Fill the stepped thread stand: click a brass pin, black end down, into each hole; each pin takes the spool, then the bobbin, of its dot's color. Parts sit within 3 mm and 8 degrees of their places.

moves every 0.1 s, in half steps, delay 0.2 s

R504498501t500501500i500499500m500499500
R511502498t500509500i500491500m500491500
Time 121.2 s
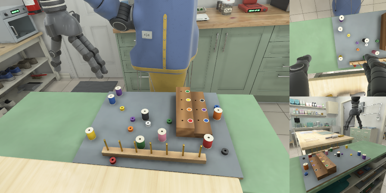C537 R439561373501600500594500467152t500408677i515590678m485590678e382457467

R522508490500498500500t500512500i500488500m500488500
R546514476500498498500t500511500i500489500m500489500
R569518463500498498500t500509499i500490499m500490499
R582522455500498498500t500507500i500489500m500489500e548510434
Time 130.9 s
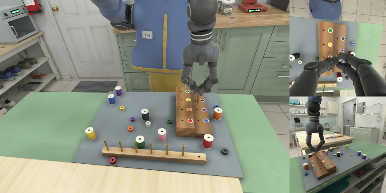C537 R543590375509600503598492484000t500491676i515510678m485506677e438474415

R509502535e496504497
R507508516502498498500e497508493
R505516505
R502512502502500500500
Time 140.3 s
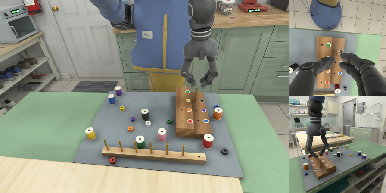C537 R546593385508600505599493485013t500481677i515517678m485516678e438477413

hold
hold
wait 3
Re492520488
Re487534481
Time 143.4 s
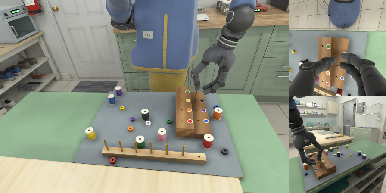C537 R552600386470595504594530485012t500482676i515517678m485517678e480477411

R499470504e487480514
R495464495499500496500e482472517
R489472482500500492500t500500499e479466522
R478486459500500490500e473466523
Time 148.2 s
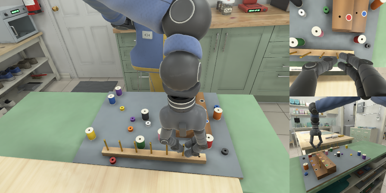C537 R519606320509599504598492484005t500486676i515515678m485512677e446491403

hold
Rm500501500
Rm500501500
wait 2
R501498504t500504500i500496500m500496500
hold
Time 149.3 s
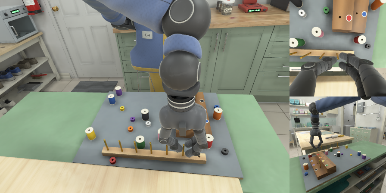C537 R519606320509599504598492484004t500486676i515513678m485513678e446491403

Rt500504501i500496500m500496500
Rt500500499i500499500m500499500
R502496502t500502498i500497498m500499499
R502492502t500504497i500496497m500498498
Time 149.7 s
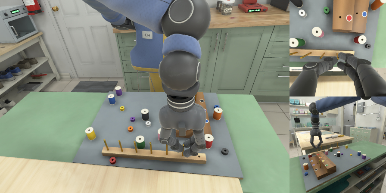C537 R519606320509599504598492484000t500489677i515510679m485508678e445491403

R502482500t500504498i500496498
R502468500t500504499m500498499
R504456503i500496499
R507456514
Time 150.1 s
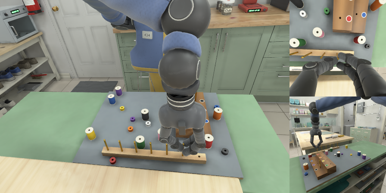C537 R519603320509599505598492484000t500490675i515509678m485506676e446489404

R515466527i500495498e504478511
R525472550
R535474568
R539478579
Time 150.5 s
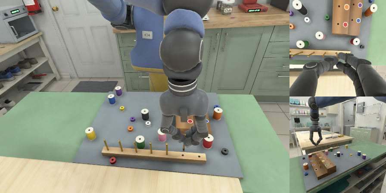C537 R521595324509600504598492484000t500490676i515509678m485506676e445483408

R539482581e487484512
R541486582e492486511
R542490584e493492507
R540492584e493496505
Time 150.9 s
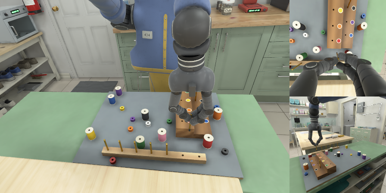C537 R530591341509600504598492484000t500490676i515509678m485506676e441479411

R541494582e495496503
R538496575
R533496568
R525500550
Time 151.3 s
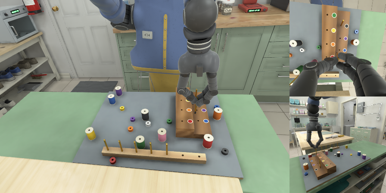C537 R539589359509600504598492484000t500490676i515509678m485506676e439477413

R516506532
R509512516
R505514505
R502512500
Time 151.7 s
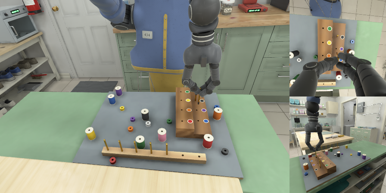C537 R543590369509600504598492484000t500490676i515509678m485506676e439478412

R502506500
hold
hold
hold
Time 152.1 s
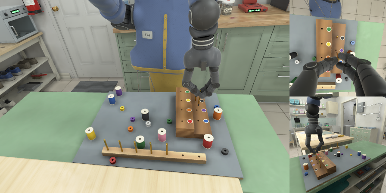C537 R544593369509599505598492484000t500490676i515509678m485506676e439479411

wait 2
R498510508
R498522512
R498526510e499512494
R501524504
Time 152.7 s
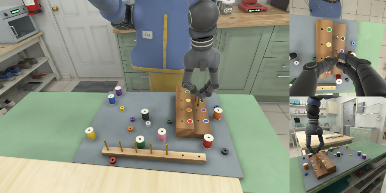C537 R543595370509599505598492484000t500490676i515509678m485506676e438481411

R502518502
R502512502
R502506502
hold
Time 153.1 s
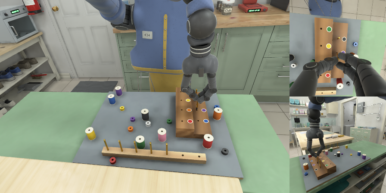C537 R543600370509599505598492484000t500490676i515509678m485506676e438482410

R502498500
hold
Rt500504499i500494498m500498500
R502504500502500502500t500509496i500491496m500495498
R502508500t500510495i500489495m500494497
R504510501t500511495m500493497
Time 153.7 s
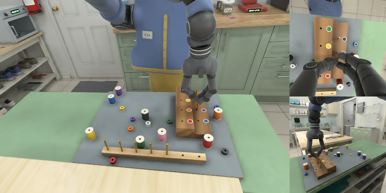C537 R543601370509599505598492484000t500491676i515509678m485505676e439483409

R502508500502500502500t500510496m500494498
R502508500t500509496i500489496
R504506501
hold
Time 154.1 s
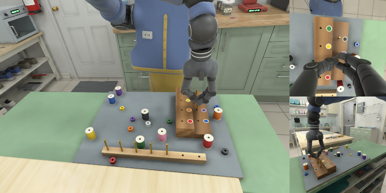C537 R543602370507600507598494484000t500492675i515509677m485504676e440484408

hold
Rt500505498i500494498m500497499
R502500500t500500501i500499500m500499500
Rt500498500i500501500m500502500
R504498503t500497500i500503500m500503500
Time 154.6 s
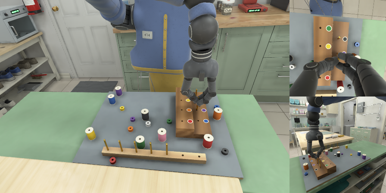C537 R543602370507600507598494484000t500491675i515509678m485504676e440484408

R505490503498500512500t500497499i500504499m500504499
R506482501497498526500t500493500i500507500m500509501
R514478503497498534500t500493500m500509501
R518478504499498536500t500495501i500504501m500508502e646452527
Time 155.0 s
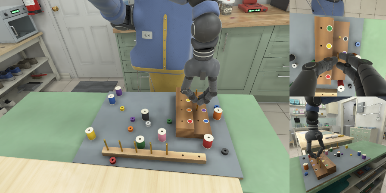C537 R543601370499600506599502484001t500487675i515513677m485508676e450479410

R514484503500500531500m500505501e628458532
R508488502498500522500t500499501e596470529
R502494500498500512500e554486517
R500496502
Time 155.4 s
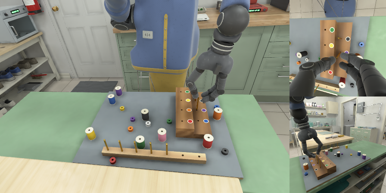C537 R545597370477597505596524485012t500482676i515517678m485516678e475470416

hold
hold
hold
hold
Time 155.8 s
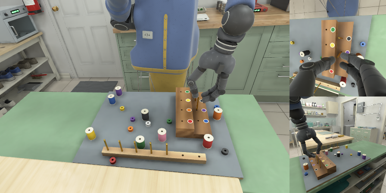C537 R545597370475597505596525485013t500482677i515517678m485516678e477470417

hold
R500498502
hold
R500498502
hold
R500498502
hold
Re493518484
Re485532473
Re482540470
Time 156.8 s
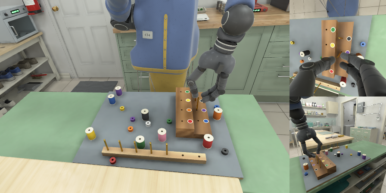C537 R545597370475597505596525485013t500482677i515517678m485516678e476471415

Re477550463
Re480546465
Re489536475
R504498503500500502500e497526483
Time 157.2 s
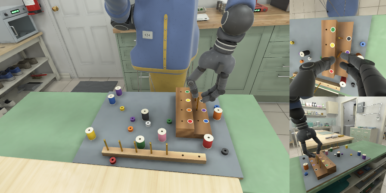C537 R545597370476597505596525485013t500482677i515517678m485516678e471479409

R510498502499500504500e519508498
R518498504501498506500e537494507
R517502505501498506500e541494508
R514504503499500506500
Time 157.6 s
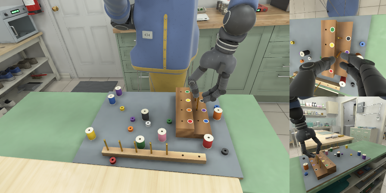C537 R547597370474596505595527485013t500482677i515517678m485516678e475481408

R506506501
R502508502
R499508504
R499510504
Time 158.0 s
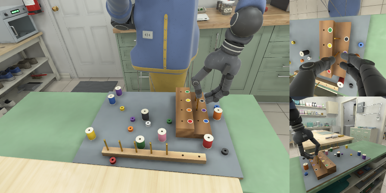C537 R548599370471596505594529485013t500482676i515517678m485516678e479481409

R499512504
R499514504
R500512502
R500508502
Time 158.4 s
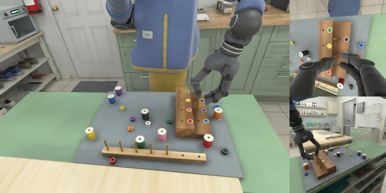C537 R548600371471595505594530485012t500482676i515517678m485516678e479482408

Rt500499501
hold
hold
R500500502t500499502
R500490502
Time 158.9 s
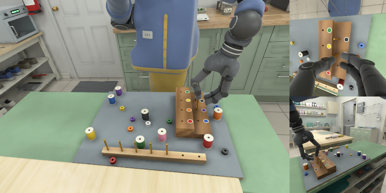C537 R548600371470595505594530485013t500482676i515517678m485516678e480482408

R500474502
R498460500
R489466492499500496500t500501499e484468517
R478480479500500492500e473462523
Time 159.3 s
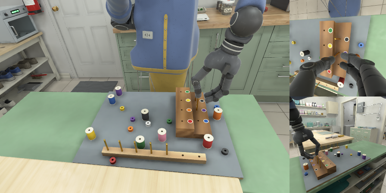C537 R548595370471596504594529485014t500481678i515517678m485516678e479479410

R460490455501500486500e462456527
R442496433501502484500e452458527
R432498423499502484500e437482508
R430502421499500484500e423510489
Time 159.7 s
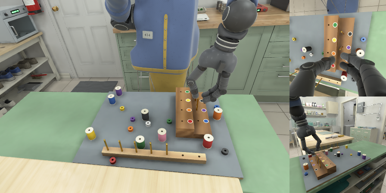C537 R540593361479598505596521485013t500482677i515517678m485517678e472470416

R429506418500500482500
R429506418499500484500
R430506421499500484500
R434508422497502483500
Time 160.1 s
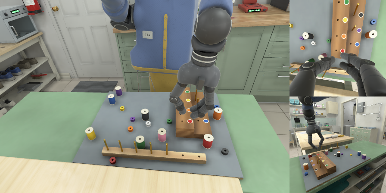C537 R524595343492599506598509485013t500482677i515517678m485516678e455474413

R435510426497502485500
R444514436499500485500
R460516453498500487500
R475520471498500489500
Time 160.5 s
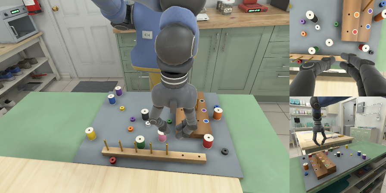C537 R510597326504600505599497484013t500482677i515517678m485517678e442482409

R490524488
R498526498
R504520501
R504514503
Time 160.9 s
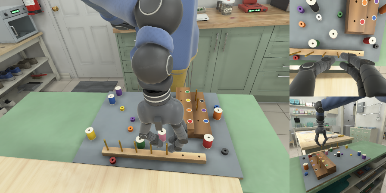C537 R506603322509599505598492484013t500482677i515517678m485516678e436487407

R504508503
hold
hold
hold
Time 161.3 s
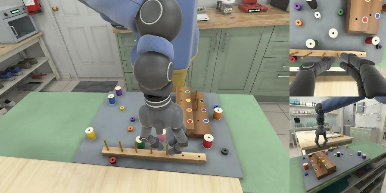C537 R506605322509600505598492484013t500482677i515517678m485516678e436488406

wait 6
R504498501
hold
hold
hold
Rt500505500i500495500m500496500
R504498501
Rt500505500i500495500m500496500
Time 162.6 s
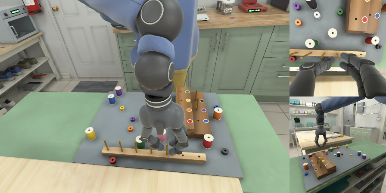C537 R507605322509600505598492484013t500482677i515517678m485516678e436488406

Rt500505500i500494500m500495500
Rt500505500i500494500
Rt500505500m500496500
Rt500501499i500498499m500500499
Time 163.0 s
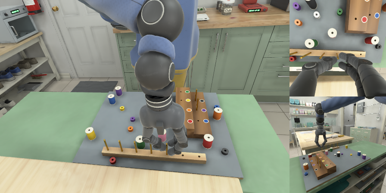C537 R507605322509600505598492484001t500488677i515511678m485511678e436488406

Rt500503498i500496498m500499499
Rt500505497i500495497m500497499
R502492500m500497499
R502482500
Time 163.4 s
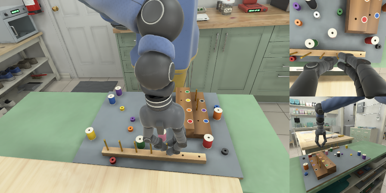C537 R507605322509600505598492484000t500490676i515509678m485509677e436488406

R502468502i500495498
R503456505e510480510
R512458511e512478511
R524466521e511484508
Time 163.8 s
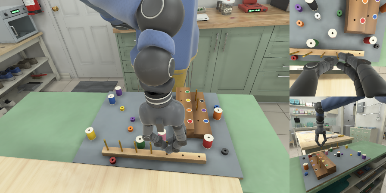C537 R507601322509600505598492484000t500491676i515509678m485507676e437485408

R541474539e509488506
R558476555e509486506
R567478562e511488504
R571482565e514492503
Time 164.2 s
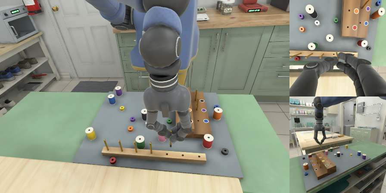C537 R513594328509600504598492484000t500491676i515509678m485507676e438480411

R570486567e514496501
R568488567e516496501
R563492562e518496500
R558494555e517500497
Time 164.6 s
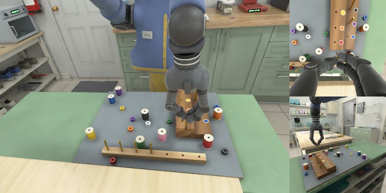C537 R529590343508600504598492484000t500491676i515509678m485507676e441478412

R543496539e513504495
R526502524e507506493
R514508511e502510492
R505514505e500514492
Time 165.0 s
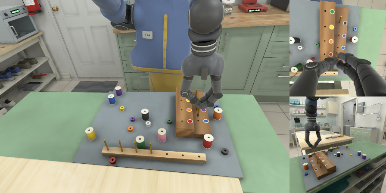C537 R540590353508600504598493484000t500491676i515509678m485507676e444477412

R502512502e497512493
R500506500
hold
hold
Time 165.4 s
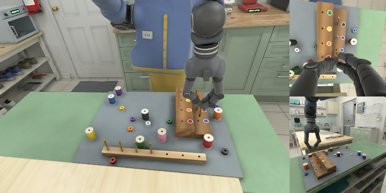C537 R541593353509600505598492484000t500491676i515509678m485507676e444479411

R502498502
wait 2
R502510511
R503522517
R502526513
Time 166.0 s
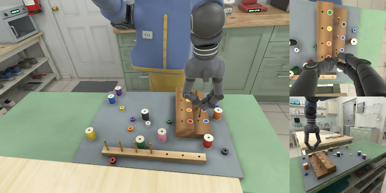C537 R541593354509600505598492484000t500491676i515509678m485507676e444479410

R501522504
R502518502
R502512502
hold
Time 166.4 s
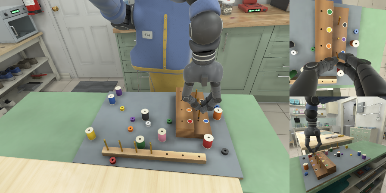C537 R541599355509600505598492484000t500491676i515509678m485507676e443482409

R502500502
hold
hold
R502502500t500505498i500493497m500499499
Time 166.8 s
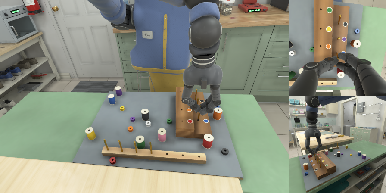C537 R541600356509600505598492484000t500491676i515509678m485507676e443483408

R500508500502500498500t500509496i500490496m500495498
R500510500t500511495i500488495m500494498
R500510498
R502508500
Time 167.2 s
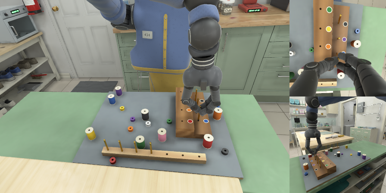C537 R540602355510599506598492484000t500492675i515509678m485505676e442484407

R504506503m500496498
Ri500488495
hold
hold
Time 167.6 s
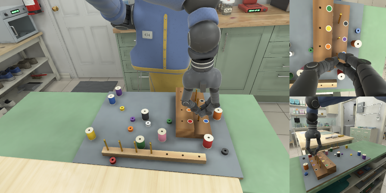C537 R541603355510599506598491484000t500492675i515509678m485504676e442485407

R502502500t500505498i500494498m500498499
R502500500t500500501i500499500m500500501
R502498500t500498500i500501500m500502500
R502496502500500502500t500497500i500503500m500503500
R504490503499500514500t500496499i500504499m500504499e549476508
R506484501499500526500t500493500i500506500m500507501e595460515
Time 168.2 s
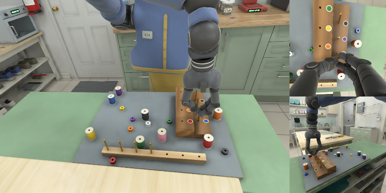C537 R540602355509599506598492484000t500491676i515511678m485506676e443485407

R516478503497500534500t500493501m500508502e629456520
R518478504499500536500m500507502e644462523
R516482503498500530500e621480518
R510488502498500522500m500503501e582500508
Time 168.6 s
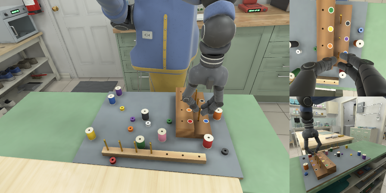C537 R541599355490599505598510484008t500484676i515516678m485513677e467475411

R502494500500498512500t500499500
hold
Rm500501500
hold
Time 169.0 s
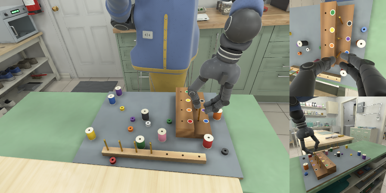C537 R543597355477597505596523484012t500482676i515517678m485516678e478475413

hold
hold
hold
hold
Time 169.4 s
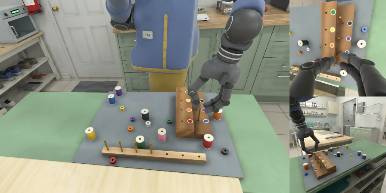C537 R543597355477597505596524485013t500482676i515517678m485517678e478475413

hold
R497498504
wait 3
R502498502
hold
R502498502
hold
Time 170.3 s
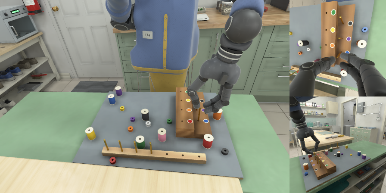C537 R543597355477597505596524485013t500482676i515517678m485517678e478475413

hold
R507498505500488502500e507510493
R513500509499478504500e508518489
R514500511499474506500e505522487
R512500511499472506500e503524484
R509500508499472506500e501522486
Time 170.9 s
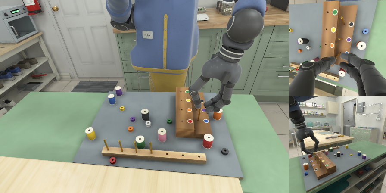C537 R544597356475597502597525495013t500482676i515517678m485517678e479478411

R505500505497474504500e503510495
R503502505498484502500
R501506504
R500510502
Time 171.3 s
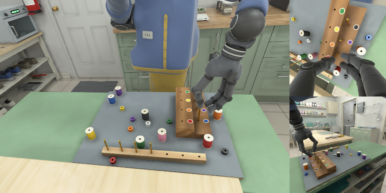C537 R546598357472596495595528514013t500482676i515517678m485517678e479480410

R500510500
R500512502
R500514502t500500501
R500514502
